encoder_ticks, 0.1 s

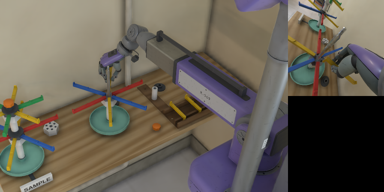R joints -4 88 140 33 -70 -64, 710 144 198, 0 0 -100, 48 88 -1, 7, tips 15 37 121, 23 60 122, 7 58 123, -7 29 63, -17 31 56. Torso joints 660. Base. Camera -457 808 1297, 61 -44 -66, -56 -83 3
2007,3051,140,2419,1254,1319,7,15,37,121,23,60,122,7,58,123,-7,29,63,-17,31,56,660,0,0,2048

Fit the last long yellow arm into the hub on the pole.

1998,3041,138,2421,1271,1320,0,17,57,112,21,49,119,6,46,118,-8,29,63,-17,31,57,660,0,0,2048
